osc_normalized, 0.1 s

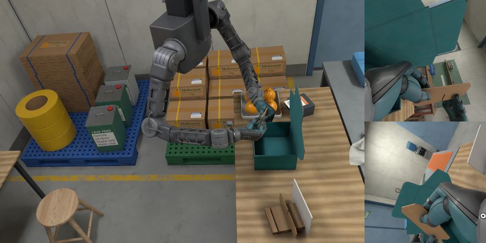R 503 -234 1185, 6 100 3, 93 -4 -37, 0, tips 15 38 125, 23 51 126, 7 53 125, -10 42 57. L 480 -146 1109, 5 -96 26, -96 2 28, 0, tips 15 -40 125, 23 -55 125, 7 -54 125, -10 -41 58. Base. Camera 860 -1213 2227, -46 55 -69, 85 51 -15

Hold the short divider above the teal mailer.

[0.000, 0.000, 0.000, 0.000, 0.000, 0.000, 1.00, -0.001, -0.018, 0.003, 0.000, 0.012, 0.007, 0.000, 0.016, 0.000, 0.000, 0.000, 0.000, 0.000, 0.000, 0.000, 0.000, 0.000, 0.000, 0.99, 0.000, 0.000, 0.000, 0.000, 0.000, 0.000, 0.000, 0.000, 0.000, 0.000, 0.000, 0.000, 0.000, 0.000, 0.000]
